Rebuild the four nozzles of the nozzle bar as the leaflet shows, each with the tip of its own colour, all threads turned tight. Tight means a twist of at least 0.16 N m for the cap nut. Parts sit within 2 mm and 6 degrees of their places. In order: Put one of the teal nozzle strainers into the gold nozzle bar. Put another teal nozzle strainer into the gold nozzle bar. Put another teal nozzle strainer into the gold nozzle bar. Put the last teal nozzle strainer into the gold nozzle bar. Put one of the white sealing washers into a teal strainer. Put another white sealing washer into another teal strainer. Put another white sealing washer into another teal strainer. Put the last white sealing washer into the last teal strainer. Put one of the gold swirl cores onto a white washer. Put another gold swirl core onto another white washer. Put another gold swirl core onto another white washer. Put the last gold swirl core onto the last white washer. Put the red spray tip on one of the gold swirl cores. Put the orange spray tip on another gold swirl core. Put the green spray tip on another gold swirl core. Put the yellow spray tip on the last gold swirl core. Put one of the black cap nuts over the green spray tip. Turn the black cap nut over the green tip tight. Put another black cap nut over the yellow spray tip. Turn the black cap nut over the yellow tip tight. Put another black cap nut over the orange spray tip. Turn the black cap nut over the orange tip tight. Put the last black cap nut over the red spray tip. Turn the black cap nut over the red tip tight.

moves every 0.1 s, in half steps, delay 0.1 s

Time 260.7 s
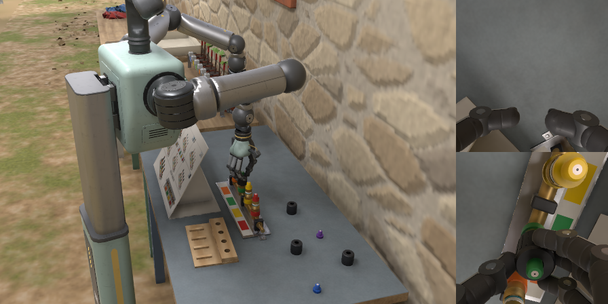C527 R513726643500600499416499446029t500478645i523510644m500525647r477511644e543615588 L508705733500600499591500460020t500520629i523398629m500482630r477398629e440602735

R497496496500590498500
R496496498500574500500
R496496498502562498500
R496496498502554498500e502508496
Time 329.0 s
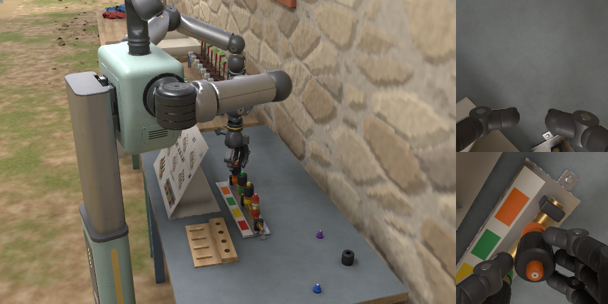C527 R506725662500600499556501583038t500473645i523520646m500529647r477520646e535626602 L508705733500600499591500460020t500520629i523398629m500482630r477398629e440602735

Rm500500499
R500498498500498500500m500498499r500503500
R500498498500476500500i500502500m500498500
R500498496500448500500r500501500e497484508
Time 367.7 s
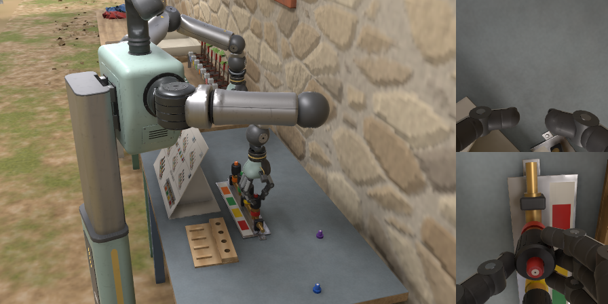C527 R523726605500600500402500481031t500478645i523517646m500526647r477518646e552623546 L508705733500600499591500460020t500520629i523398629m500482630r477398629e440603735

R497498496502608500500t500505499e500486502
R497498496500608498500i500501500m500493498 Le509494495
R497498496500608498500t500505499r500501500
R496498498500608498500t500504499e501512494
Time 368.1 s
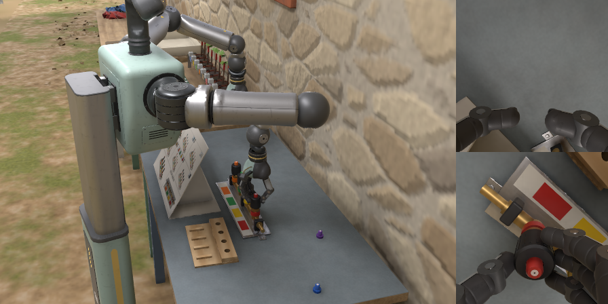C527 R523726604500600500419500559031t500477645i523517646m500526647r477518646e552623545 L508705733500600499591500460020t500520629i523398629m500482630r477398629e440603735

R494498497500608500500i500501500m500494499e500500502
R494498497500608500500e501486506
R496498498500610498500m500495499
R496498500500608498500e500508498
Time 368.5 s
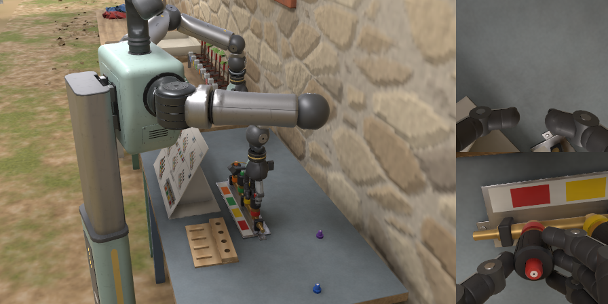C527 R523726604500600499488500599031t500477645i523518646m500525647r477519646e552623545 L508705733500600499591500460020t500520629i523398629m500482630r477398629e440602735

R496498500502606498500t500504499
R496498500502592498500t500502500m500498500e498508500
R496500500500574500500t500499500m500501500
R498500500500544500500i500501500r500501500
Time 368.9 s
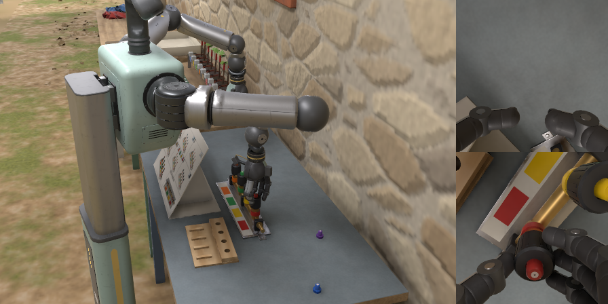C527 R522726604500600500561500579032t500477645i523518646m500526647r477519646e552625545 L508705733500600499591500460020t500520629i523398629m500482630r477398629e440602735

R498498498500516500500t500499500m500501500
R500498498t500499500i500502500m500501500r500502500
Rt500497500i500503500m500502500r500503500
Rt500493499i500508500m500505499r500507500
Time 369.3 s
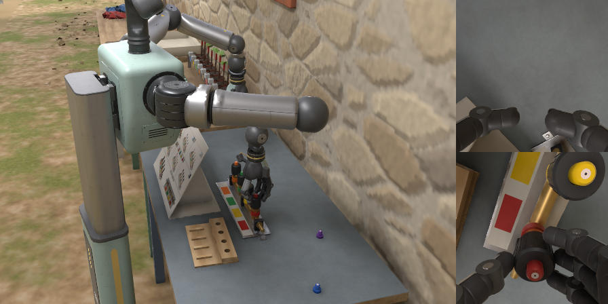C527 R522726604500600500575500566035t500475646i523519646m500527647r477520646e552625544 L508705733500600499591500460020t500520629i523398629m500482630r477398629e440602735

Rt500492499i500510500m500506499r500509500
Rt500494499m500504499
Rt500497500m500501500r500505501
Rm500498500
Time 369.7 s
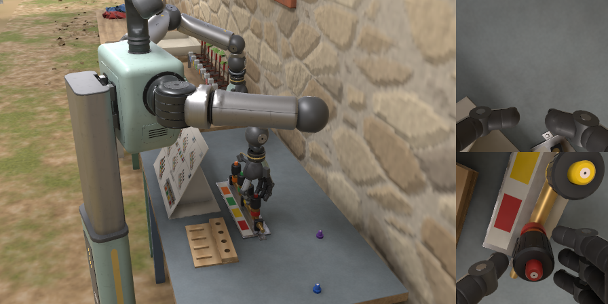C527 R522726604500600500575500566046t500468645i523528646m500532646r477528646e552625544 L508705733500600499591500460020t500520629i523398629m500482630r477398629e440602735

R498498498500482500500
R498498498500456500500i500501501
R499500496500430500500e502490502
R500500496500410500500t500501500
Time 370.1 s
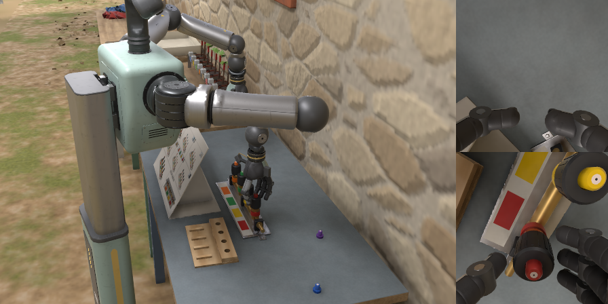C527 R522726604500600500564500577046t500467645i523530646m500531647r477530647e552625545 L508705733500600499591500460020t500520629i523398629m500482630r477398629e440602735

R500498498500400500500
R500498498500400502500e501484504
R500498498500400502500
R502498500500398500500
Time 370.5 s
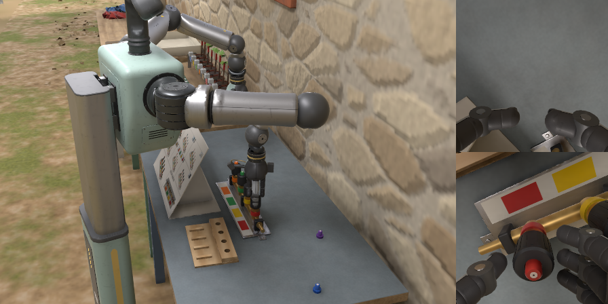C527 R523726604500600500498500600045t500468645i523531647m500531647r477530647e552622545 L508705733500600499591500460020t500520629i523398629m500482630r477398629e440602735

R500500498500398500500e501488510
R500500498500398500500
R500498500500400502500
R500500500500398502500e499488510
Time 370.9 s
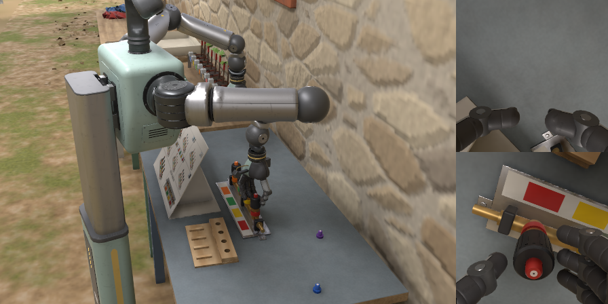C527 R523726604500600500429500570045t500468645i523531647m500531647r477530647e552619547 L508705733500600499591500460020t500520629i523398629m500482630r477398629e440601735

R500498500500398500500
R500498500500398500500
R498496502500398502500e499486512
R498498500500398502500
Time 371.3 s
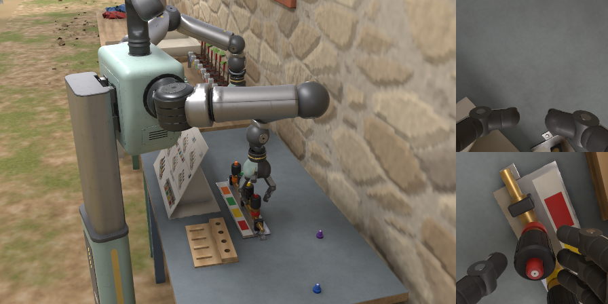C527 R524726605500600500400500501045t500468645i523531647m500531647r477530647e552617548 L508705733500600499591500460020t500520629i523398629m500482630r477398629e440602735

R498500500500398500500e498486514
R498500500500400500500
R496498500500398502500e498482514
R496498500500400502500
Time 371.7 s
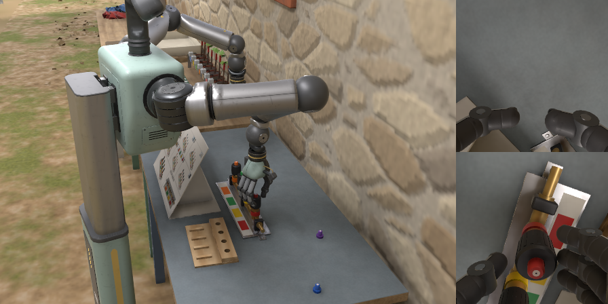C527 R523726605500600500428500431045t500468645i523531647m500531647r477530647e552613551 L508705733500600499591500460020t500520629i523398629m500482630r477398629e440602735

R498498498500414500500
R498500498500434500500
R496500498500460500500
hold
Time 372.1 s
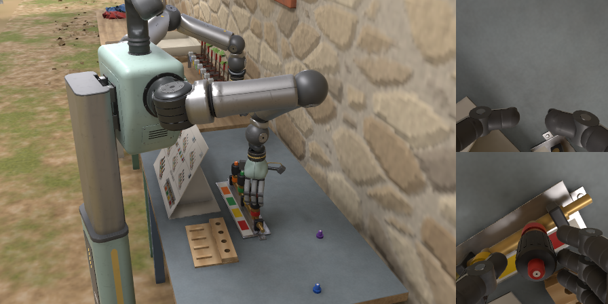C527 R523726605500600500484500401045t500468645i523531647m500531647r477530647e551611553 L508705733500600499591500460020t500520629i523398629m500482630r477398629e440602735

R498498498
Rt500501500i500498500m500499500r500498500
Rt500505500i500495500m500496500r500495500
Rt500508500i500491500m500492500r500492500
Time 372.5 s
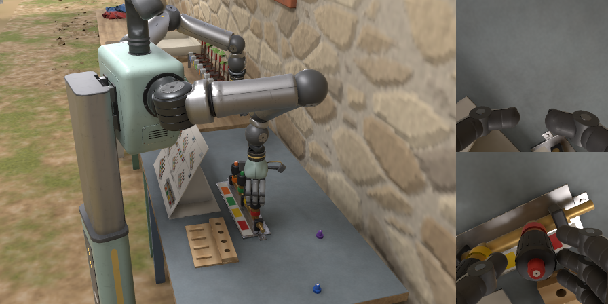C527 R523726605500600500490500400044t500468645i523530647m500530647r477530647e551610553 L508705733500600499591500460020t500520629i523398629m500482630r477398629e440602735

Rt500511500i500489500m500489500r500489500
Rt500506500i500499500m500499500r500499500
Rt500506498i500498499m500497499r500498499
Rt500513494i500495497m500492497r500495497
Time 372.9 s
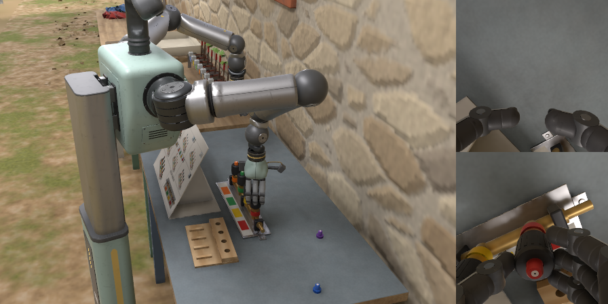C527 R523726605500600499490499401033t500476645i523522647m500527647r477522647e551610553 L508705733500600499591500460020t500520629i523398629m500482630r477398629e440602735

Rt500521490i500489496m500486496r500489496
Rm500486496
Rt500521491i500490497m500481495r500490497
Rm500479494
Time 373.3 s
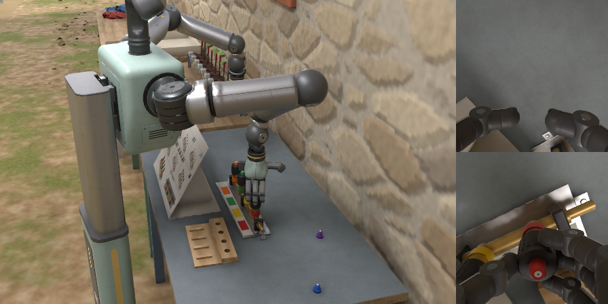C527 R523726606500600499490499401029t500481643i523514644m500528647r477514643e551611553 L508705733500600499591500460020t500520629i523398629m500482630r477398629e440602735

Rt500520492m500478494r500495499
Rt500521491
Ri500496499m500478494
R499498496502520500500
R499498496502548500500e501504490
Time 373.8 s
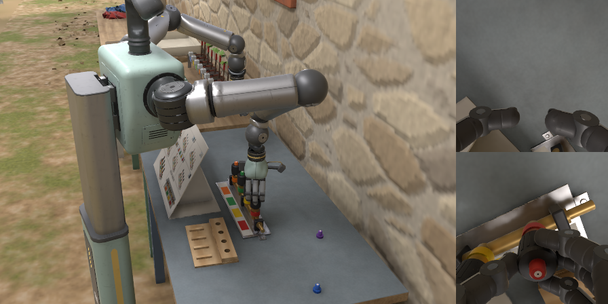C527 R523726606500600499488499401029t500481643i523511643m500527647r477512644e551610554 L508705733500600499591500460020t500520629i523398629m500482630r477398629e440602735

R499498496500576500500
R499498494500598498500
R499498494502608498500e502514486
R499498496502608498500
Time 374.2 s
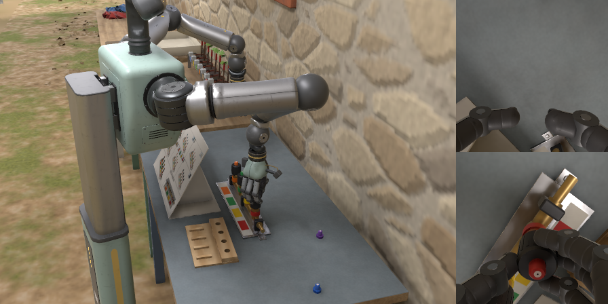C527 R524726605500600499433500426029t500481643i523511643m500527647r477512644e552613552 L509705733500600499591500460020t500520629i523398629m500482630r477398629e440602735

R497498496500608498500
R497498496500606498500
R496498498502596498500e501510488
R496498498502584498500
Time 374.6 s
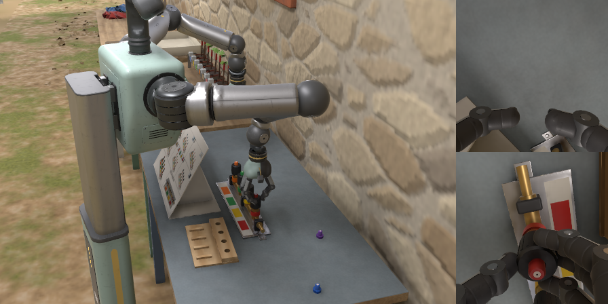C527 R524726604500600499400500495029t500480643i523511643m500527647r477512644e552616549 L509705733500600499591500460020t500520629i523398629m500482630r477398629e440602735

R496498500500570500500
R496498500500560500500
R496498500500556498500
R496498501500552498500t500520492r500496499
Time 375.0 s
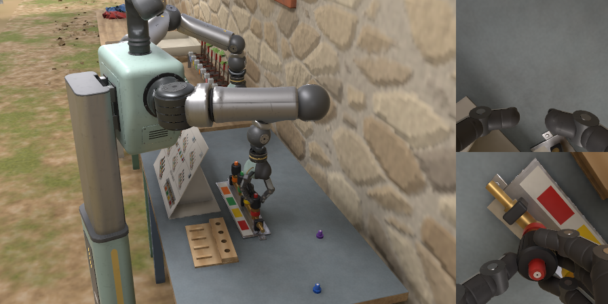C527 R524726604500600499410500545029t500480643i523511643m500527647r477512644e552618547 L509705733500600499591500460020t500520629i523398629m500482630r477398629e440602735

R496496501500552498500
R496496501502554498500e500504502
R496498501502554498500i500498500
R496498501500554498500
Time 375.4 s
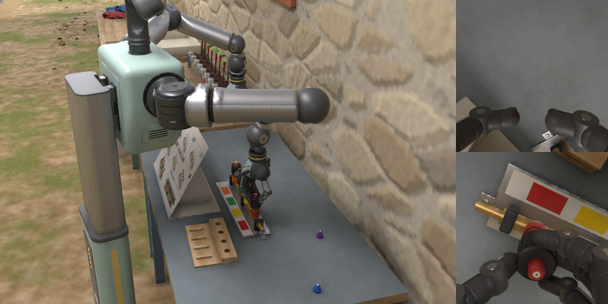C527 R523726604500600500435500576029t500480644i523510643m500526647r477511644e552620546 L508705733500600499591500460020t500520629i523398629m500482630r477398629e440602735

R496498501500552500500t500520492i500499500m500480494
R496498501500552500500t500519492i500500499r500497498
R498498502500542498500i500501500m500481495r500497499
R498498500500492500500t500518493
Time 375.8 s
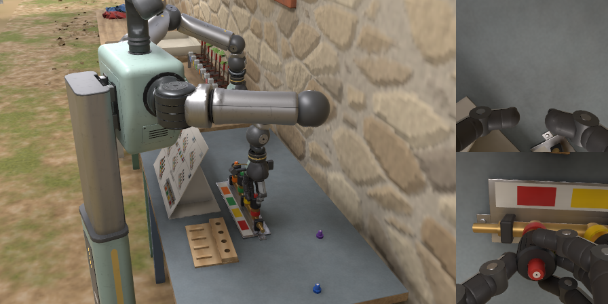C527 R523726603500600500466500594029t500480644i523510643m500526647r477511644e552622545 L508705733500600499591500460020t500520629i523398629m500482630r477398629e440602735

R498498500m500480494r500498499
hold
Rt500519492i500497499m500478493
hold
Rt500515495m500483496r500499500
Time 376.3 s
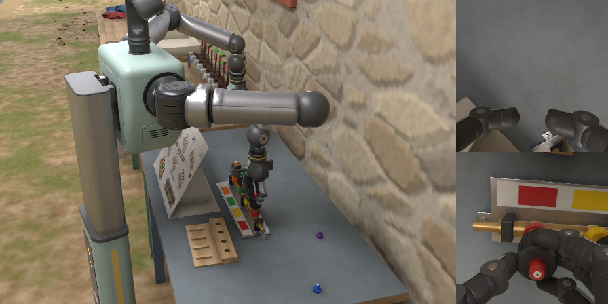C527 R523726603499600500460500592029t500480644i523511644m500527647r477510643e552622545 L508705733500600499591500460020t500520629i523398629m500482630r477398629e440602735

Rt500505499i500499500m500494499
Rt500499500i500501500m500501500r500501500
hold
Rt500499499i500502500m500501500r500502500
Ri500502500m500501500r500502500
Rt500498500i500504501m500503500r500505501
Rt500493500i500513502m500506500r500514502
Rt500488500i500519502m500507499r500520502
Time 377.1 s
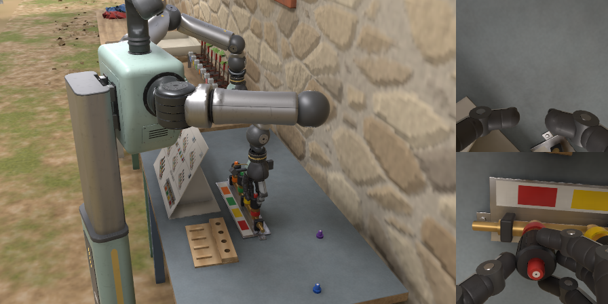C527 R523726604499600499460500592036t500477644i523514644m500530647r477513643e552622545 L508705733500600499591500460020t500520629i523398629m500482630r477398629e440602735

Ri500515502m500505500r500519503
Rt500494500m500501499r500510501
Rt500498501m500499500r500504501
Rm500497500
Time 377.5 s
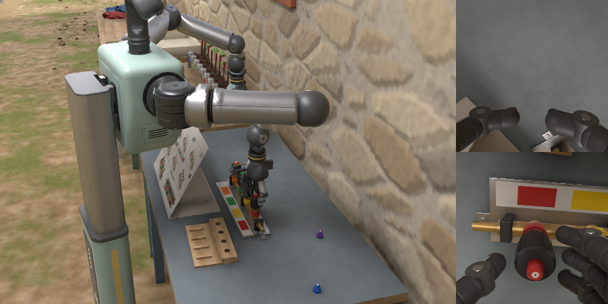C527 R523726604499600499460500592050t500467644i523530646m500535647r477531646e552622545 L508705733500600499591500460020t500520629i523398629m500482630r477398629e440602735

R498490498m500497500
R498478498m500497500
R498462498
R500450496t500498500i500503500m500501500r500502500
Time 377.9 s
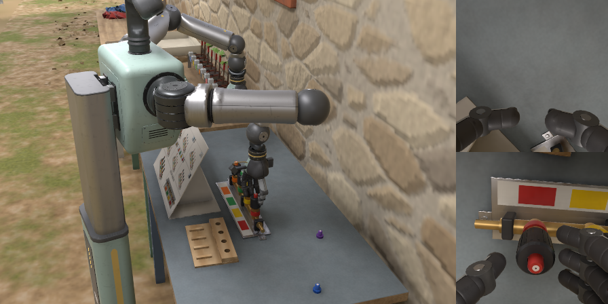C527 R523723604500600500460500592048t500467645i523530646m500532647r477531646e552620545 L508705733500600499591500460020t500520629i523398629m500482630r477398629e440602735

R510450487t500495500i500506500m500505500r500505500e496462481
R519458478t500491500i500509500m500509500r500509500e493454473
R535464462t500489500i500511500m500511500r500511500e490450448
R549466446t500488500i500512500m500512500r500512500e483462427
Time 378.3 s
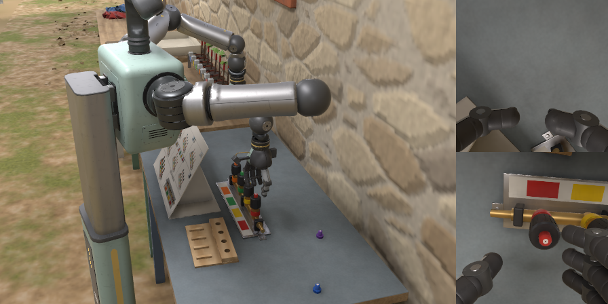C527 R526713600500600500460500591057t500462645i523536646m500537647r477537646e551612540 L508705733500600499591500460020t500520629i523398629m500482630r477398629e440602735

R560468435t500487500i500512500m500512500r500512500e479480413
R565472429i500509500e475494410
R567476430e472494416
R567482432e471498426
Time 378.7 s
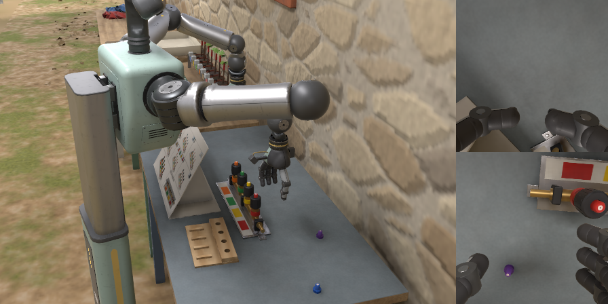C527 R540706586500600500460500591082t500450645i523549647m500549647r477549646e546607521 L508705733500600499591500460020t500520629i523398629m500482630r477398629e440602735

R567482434500500498500e470502436
R560486437e472504446
R549494448
R535500462
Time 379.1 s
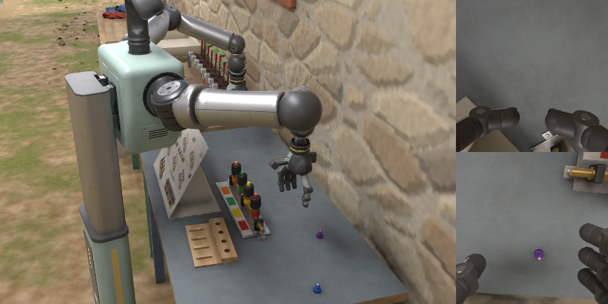C527 R554703572500600501459500591085t500448645i523550646m500550647r477550646e539607506 L508705733500600499591500460020t500520629i523398629m500482630r477398629e440602735

R521506478
R509508491
hold
hold
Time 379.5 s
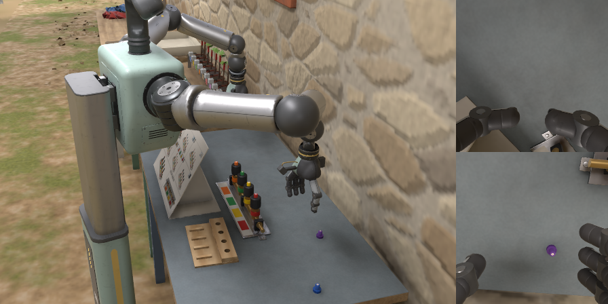C527 R559705568500600500459500591085t500448645i523550646m500550647r477550646e537608502 L509705733500600500591500460020t500520629i523398629m500482630r477398629e440602735

hold
hold
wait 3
R496498501
hold
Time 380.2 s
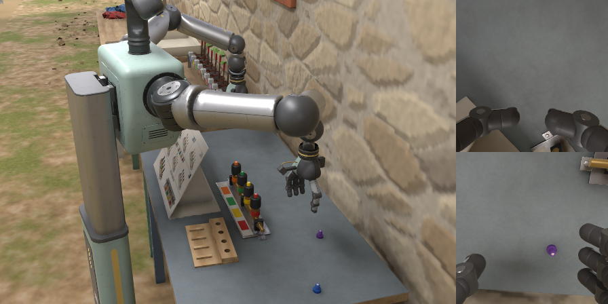C527 R559705568500600500459500591085t500448645i523550646m500550647r477550646e537608502 L508705733500600499591500460020t500520629i523398629m500482630r477398629e440602735

hold
hold
hold
hold
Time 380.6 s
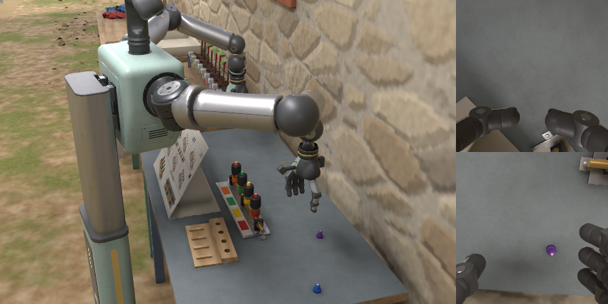C527 R558705568500600500459500591085t500448645i523550646m500550647r477550646e537608503 L508705733500600499591500460020t500520629i523398629m500482630r477398629e440602735

hold
hold
hold
hold
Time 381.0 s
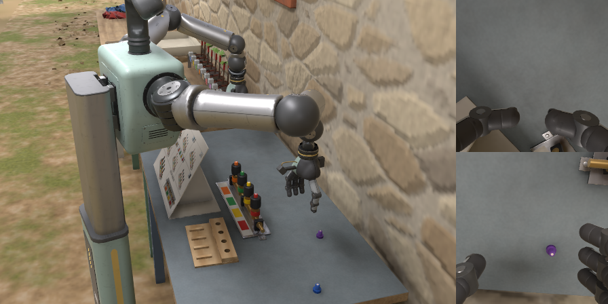C527 R558705568500600500459500591085t500448645i523550646m500550647r477550646e537608503 L508705733500600499591500460020t500520629i523398629m500482630r477398629e440602735

done
